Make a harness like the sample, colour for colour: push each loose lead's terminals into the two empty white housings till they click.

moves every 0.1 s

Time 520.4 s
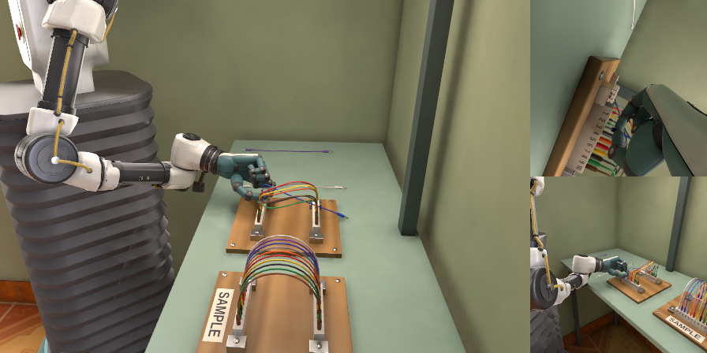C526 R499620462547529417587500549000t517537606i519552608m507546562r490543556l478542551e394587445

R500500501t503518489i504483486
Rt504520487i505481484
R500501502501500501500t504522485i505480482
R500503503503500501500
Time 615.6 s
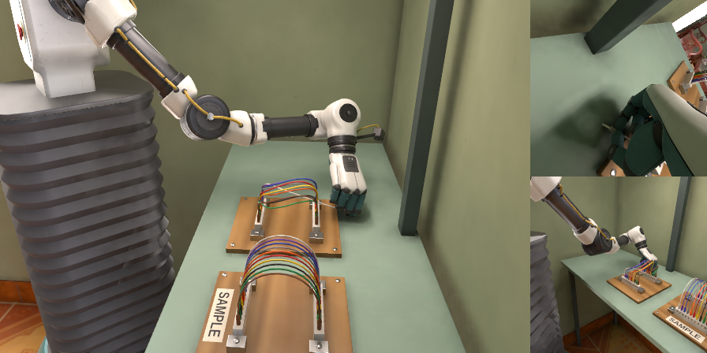C526 R544633468479598500529506405000t518537606i519551608m506543569r490540561l479540555e466579479

Rm500500497r500500497l500500498
Rm500500497r500501497l500500498
hold
Rm500500497r500501498l500501498
R499497500
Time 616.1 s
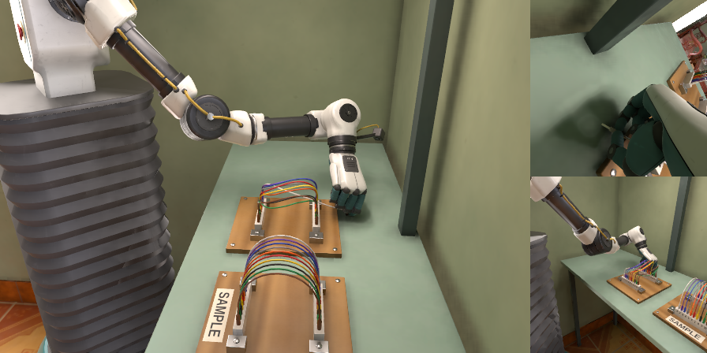C526 R544633468479598500529506405000t518537606i519551608m506544565r490541558l479540553e466579479

R499493500
R499489500m500501499r500501499l500501499
R498486500
R498488500
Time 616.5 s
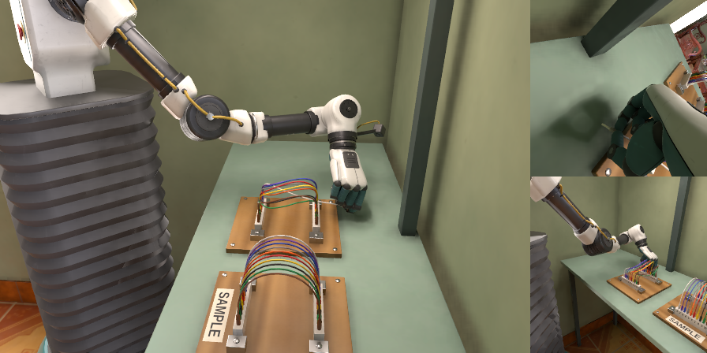C526 R544630468480598500529506405000t518537606i519551608m506544563r490542557l478541551e466579478

Rr499501499
R499497501
hold
hold
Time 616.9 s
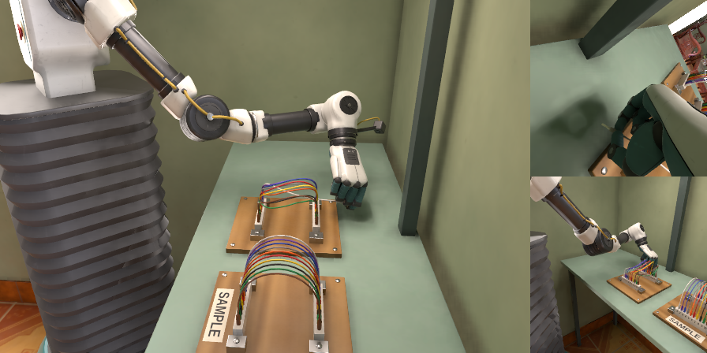C526 R544629468479598500529506405000t518537606i519551608m506544563r489543556l478542551e466579478

hold
hold
R498491500499498501500
R498485500497495501500
R497482501495492501500
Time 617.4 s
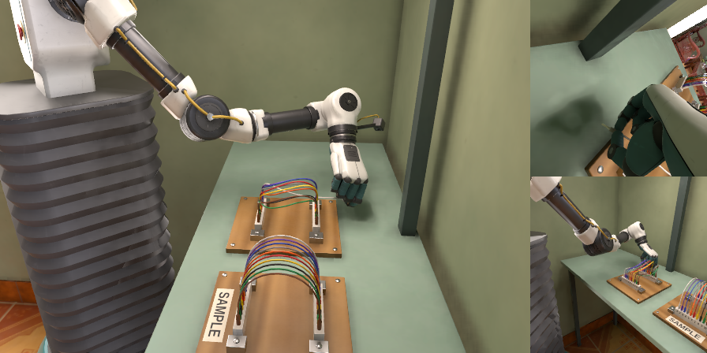C526 R544627468479598499531506405000t518537606i519551608m506544563r489543556l478542551e466579477

R496485501493489502500
R495487502491486503500
R494490502489485503500
R494490503488485503500
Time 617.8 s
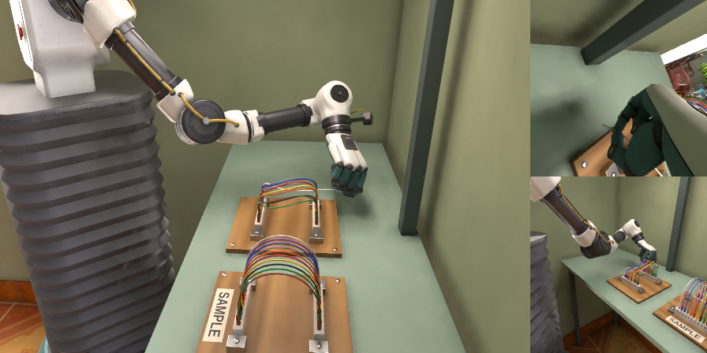C526 R542622468477596482549495413000t518537606i519551608m506544563r489543556l478542551e463582478

R494490503488485504500i505478480
R494490503488485504500
R493489502488486505500
R492488503488486505500
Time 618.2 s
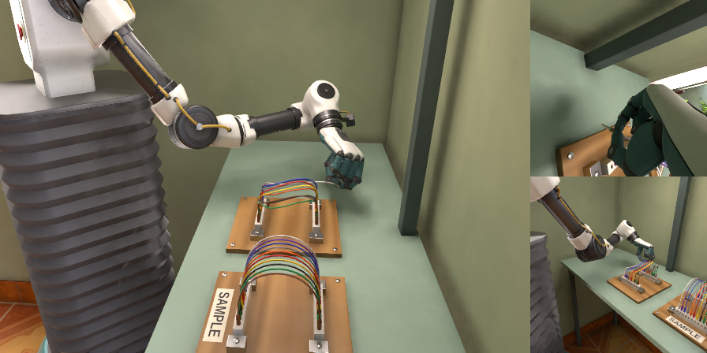C526 R540618468477590462566485426000t518537606i519551608m506544563r489543556l478542551e458585480

R492487503487487505500
R491488504487487505500
R491489503486488506500
R491491502486488507500
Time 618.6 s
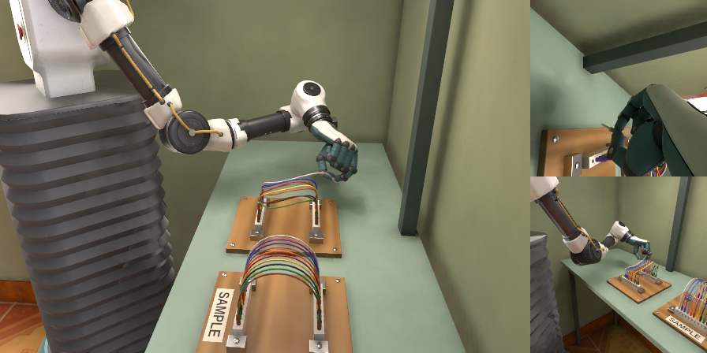C526 R537613468480579442580479443000t518537606i519551608m506544563r489543556l478542551e453588481

R490494501487488508500
R490498500487489509500
R491500498487489509500
R491501498488490510500
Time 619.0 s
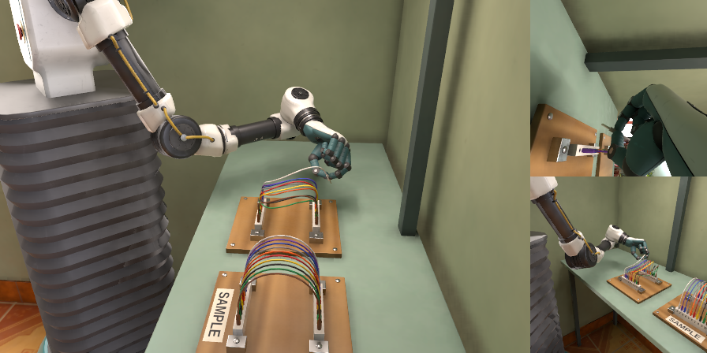C526 R534612468482564425590480461000t518537606i519551608m506544563r489543556l478542551e448590481

R491501499488490510500
R491501499487490510500
R491501499487490510500
R491501499487491510500
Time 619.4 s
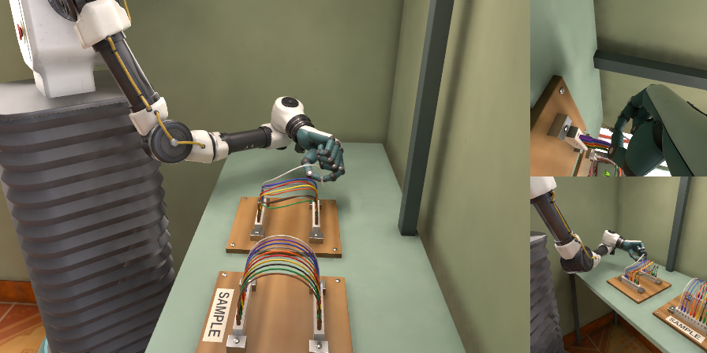C526 R531612466485547413597489477000t518537606i519551608m506544563r489543556l478542551e443593480

R492502500488491510500
R493505499490493508500
R494506497492495506500
R496509496495496504500
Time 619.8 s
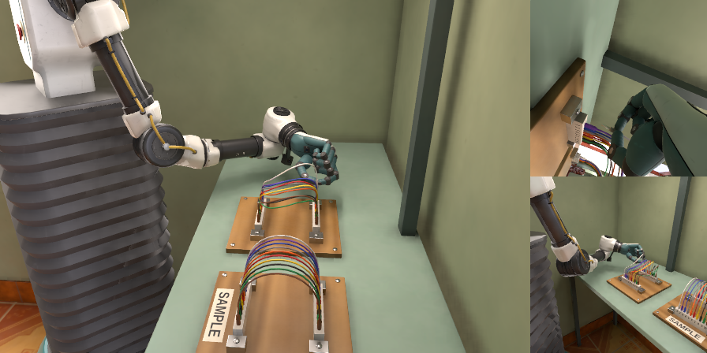C526 R529614466490532406599498488000t518537606i519551608m506544563r489543556l478542551e439594479

R497510497497498502500
R498509498499499501500t502522484i505478479
R499506499
hold
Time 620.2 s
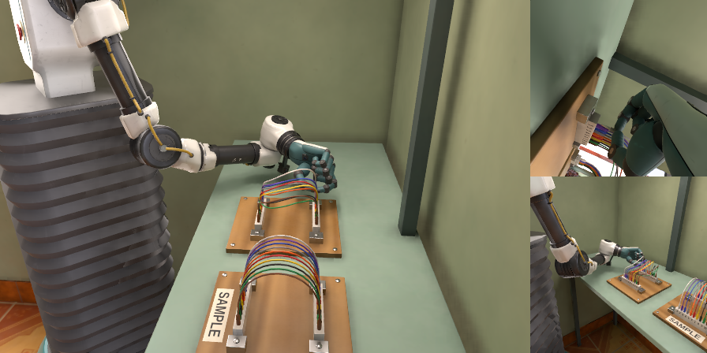C526 R528618464491529405600500491000t518537606i519551608m506544563r489543556l478542551e438594478

R499500500
hold
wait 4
R500499501
R500501501
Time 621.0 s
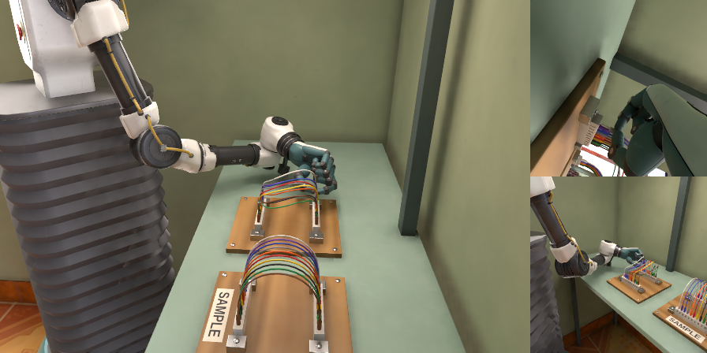C526 R528618464491529405600500491000t518537606i519551608m506544563r489543556l478542551e438594478

R500502501
R499502501
R499502501
hold
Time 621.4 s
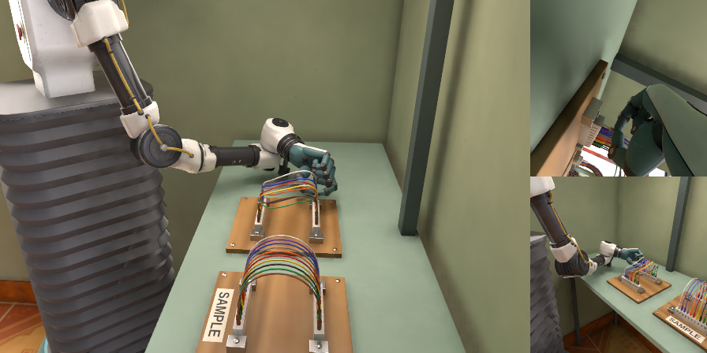C526 R528619464491529405600500491000t517537606i519551608m506544563r489543556l478542551e438594479

R499502501
hold
hold
R499502502502500500500
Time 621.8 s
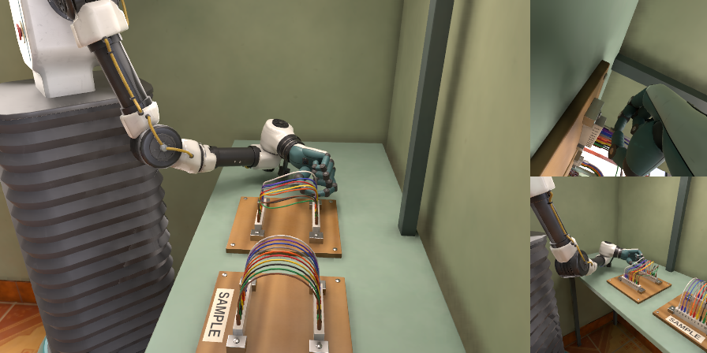C526 R528620464491529405600500491000t517537606i519551608m506544563r489543556l478542551e438594479

R500504503504500500500
R499505503504500499500
R499505502503500499500
R499504502502500500500
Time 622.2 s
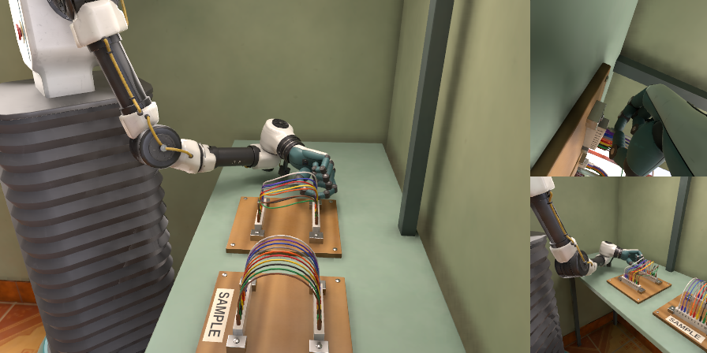C526 R528621464491533406600499490000t516537606i519551608m506544563r489543556l478542551e438594478

Rt504522486i506477478
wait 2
R499502502t502512494i503487490
R499501502t500500499i500499500
R500500501t500498500i500502500
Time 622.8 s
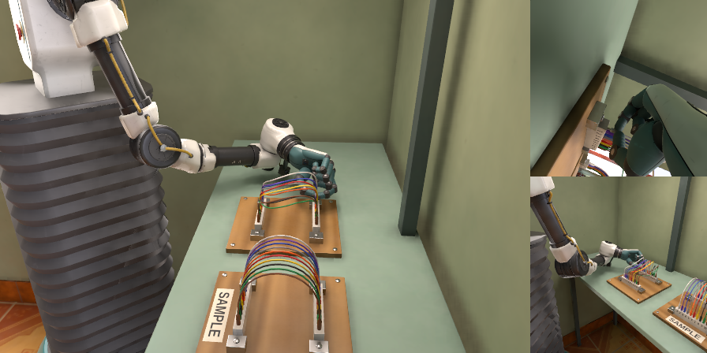C526 R528621465491534406600499491000t516537606i519551609m506544563r489543556l478542551e438594478

R499498501t501496500i500504500
R499493500501500500500t501493502i499511500m500500502r500499502l500499501
R498488500502500500500t501494500i499509499m500500506r501497503l500500503
R498486500t501500500i499505499m500498507r500498506l500499503
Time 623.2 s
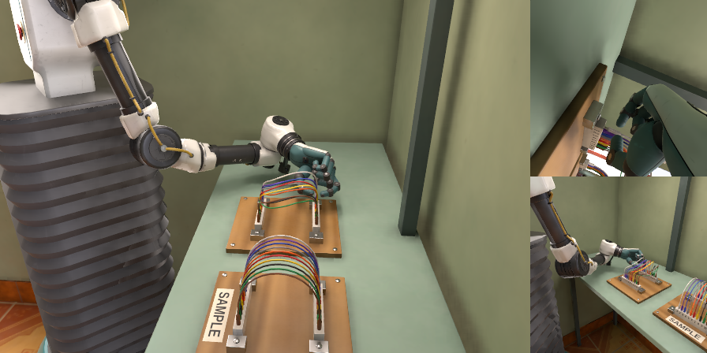C526 R528619465491535407600500491007t517530607i518560609m506544566r490541558l478541552e438594478

R498488500t501503499m500499507r500499504l501497504
R498492500i500499500m500500505l501498505
Rm500500502r500500502
Rm500500502r500500502
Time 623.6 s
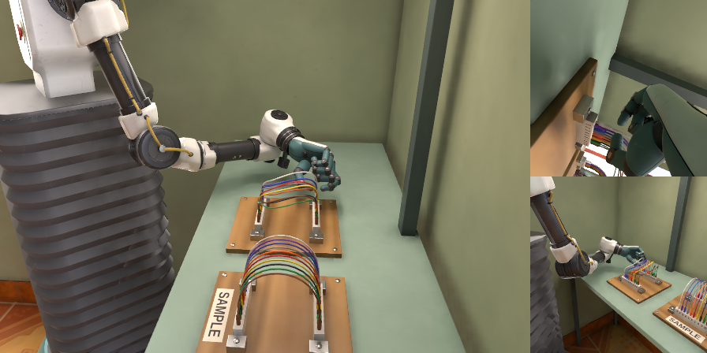C526 R528617465491536407600500491004t517533606i518561608m507543573r490540562l478539558e438594477

Rr500500502l501500502
Rr500500502
Rr500500502
Rr500500502
R500499501
hold
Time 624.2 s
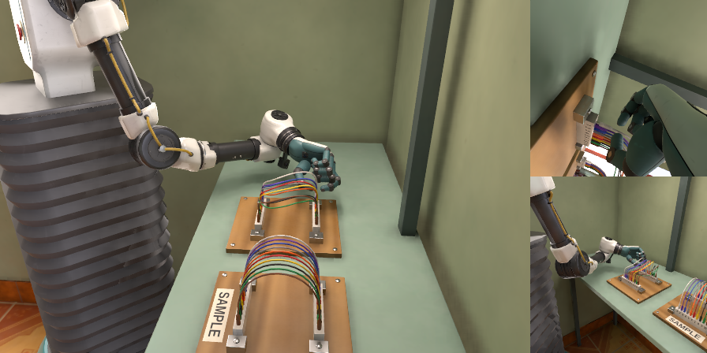C526 R528617465491536407600500490003t518533606i518561608m507543574r490540566l479539560e438594477

hold
R499498501
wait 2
Rt500504500i501495500
hold
Rt500504500i500495500
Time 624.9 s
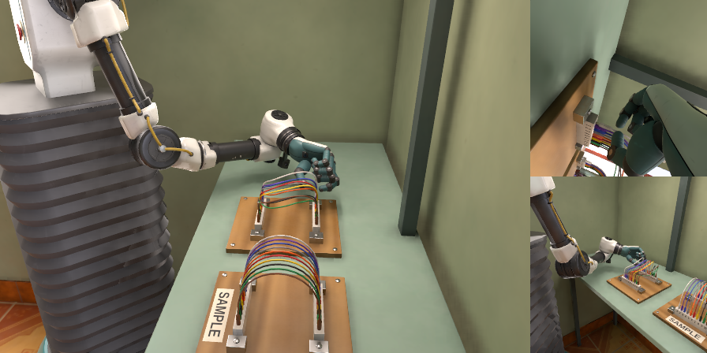C526 R528617465491536407600500491000t518537606i519556608m507543574r490540566l479539560e438594477

Ri500495499
Ri500495499
Rt500502500
Rt500503500i500498500
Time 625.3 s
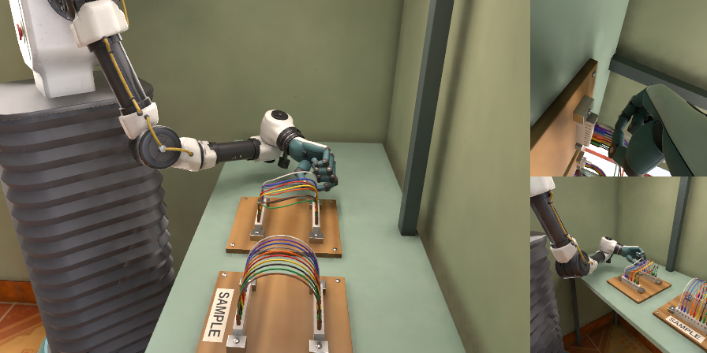C526 R528617465491536407600500491000t518539606i519552608m507543574r490540566l479539560e438594477

Rt500504500i501497499
Rt500504500i501496499
Rt500505500
R499499501t500501499i500499499
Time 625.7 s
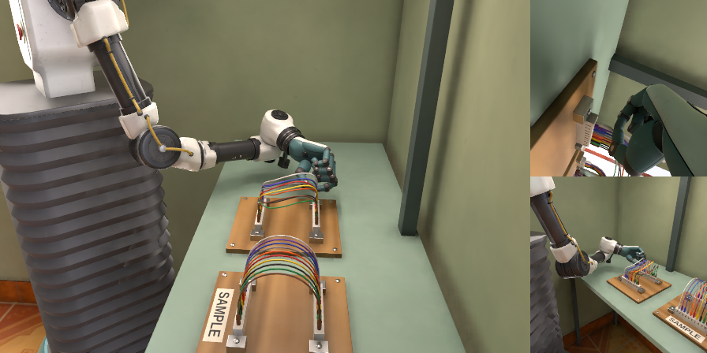C526 R528617465491536407600500491000t518540608i520552609m507543574r490540566l479539560e438594477

R499500501t501510493i501490493m500500499r500500499l500500499
R499502500t503519486i504482486m500500497r500500497l500500497
R499504499t504525480i505477480l501500497
R499507499m500500497r500500497
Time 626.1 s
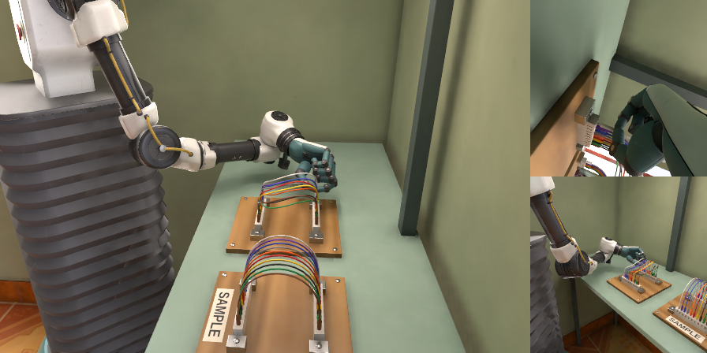C526 R528617465491535407600500491000t517541607i519551608m507543571r490540563l479539557e438594477

R498508499501500500500m500500497r500500497l501501497
R497510499m500500497
R497511499m500500497r500500497l500500498
R498510499m500500497r500501497l500500498
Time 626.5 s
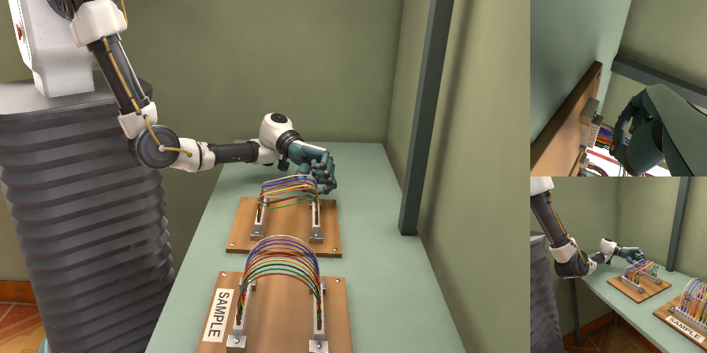C526 R528619465492536407600499491000t517541607i519551608m507543567r490540560l479539554e438594477

R498510499500500501500m500500497l500500498
Rm500500497r500501498l500501498
Rr500501498
Rm500501498l500501499
Rr500501499l500501499
Rm500501499
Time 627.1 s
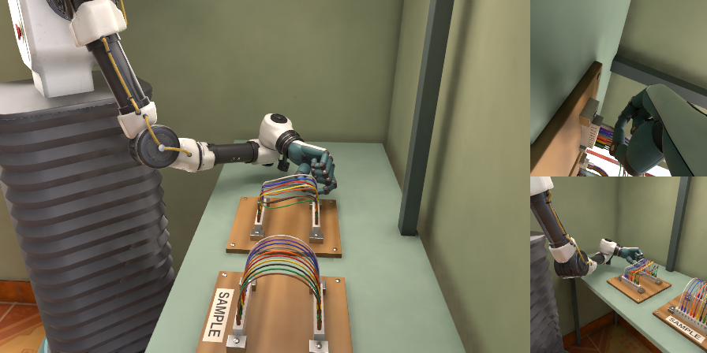C526 R528619465492536407600498491000t517541607i519551608m507544563r490542557l478541551e438594477

Rt504524481i505478481
R498505499t503514492i503488492m500500502r500500501l500500501
R499500500t499491505i498511505m500499504r500499506l501497503
R500496500t498472508i496530508m499499509r500499505l500499504
R500493502t497467508i496535507m500500506l500499504
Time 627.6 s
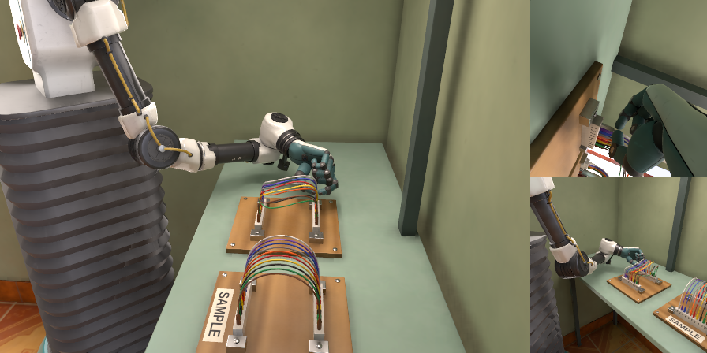C526 R528619465492537407600500491000t517538609i518555611m507544566r490541560l479539554e438595477

R499489508t498476503i498523503m500500506r500500502
R498487516t499491500i500507500m500500504
R498483522501499500500r500500502l501500502
R496479526503499500500r500500502
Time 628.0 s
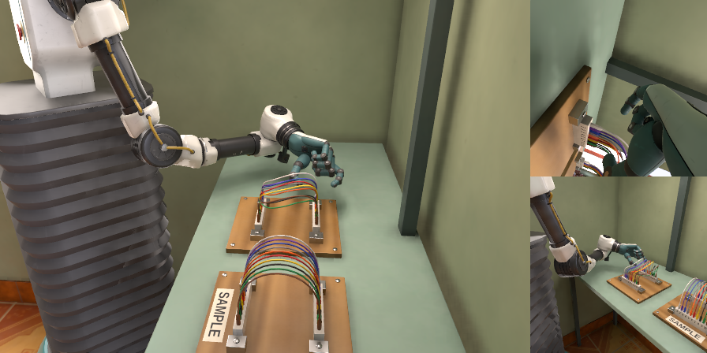C526 R528614470492537407600500491040t515509615i515584616m506543574r490541563l478539557e438595481

R491474528506498500500
R484470529509497500500r500500502l500500502
R477468526512495500500
R471467523514495500500r500499501
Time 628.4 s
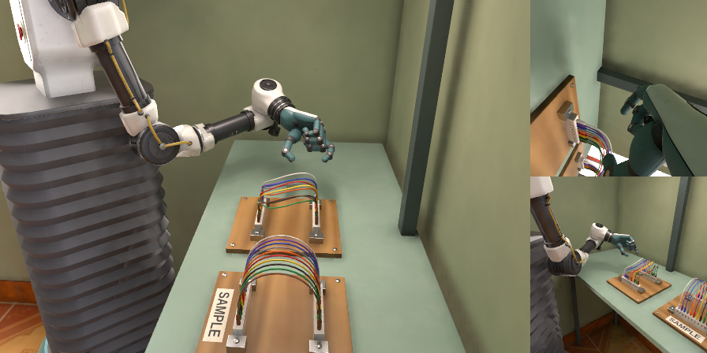C526 R523604481496548412600501496040t515509615i515584616m506543575r490541566l479539559e434596487

R467466519515494500500
R466467514515494500500
R470472509513494500500
R477479505510495500500
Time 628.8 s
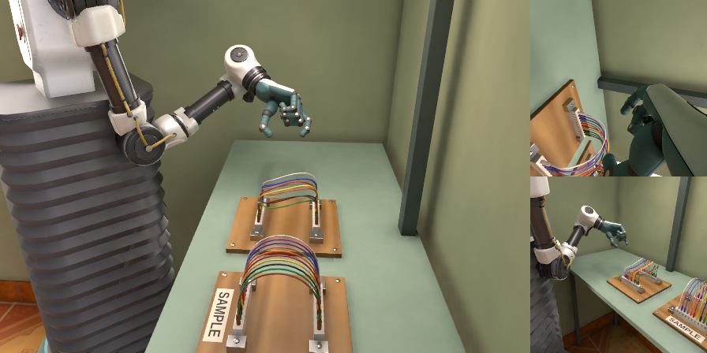C526 R511593488503563423600501504040t515509615i515584616m506543575r491540566l479539560e425597492

R487488503
hold
R499498501
hold
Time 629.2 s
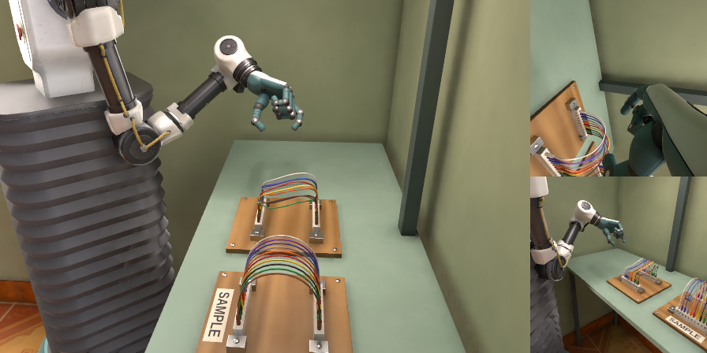C526 R507589489505568427600500507040t515509615i515584616m506543575r491540566l479539560e422597493

hold
hold
hold
hold
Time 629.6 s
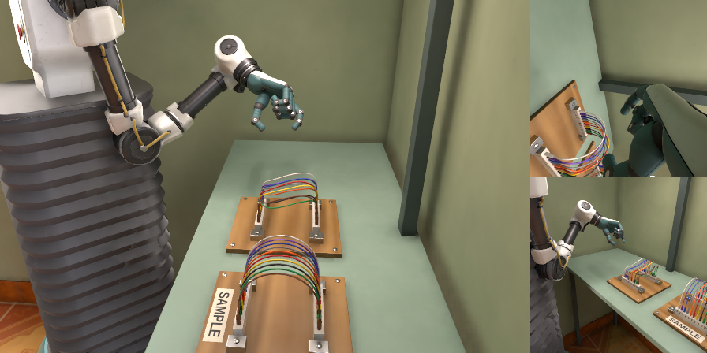C526 R507589489505568427600500507040t515509615i515584616m506543575r491540566l479539560e423597493

hold
hold
hold
hold
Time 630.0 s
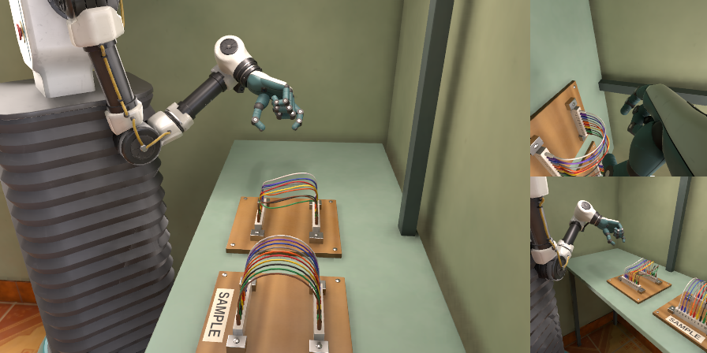C526 R507589489505568427600500507040t515509615i515584616m506543575r491540566l479539560e423597493

done
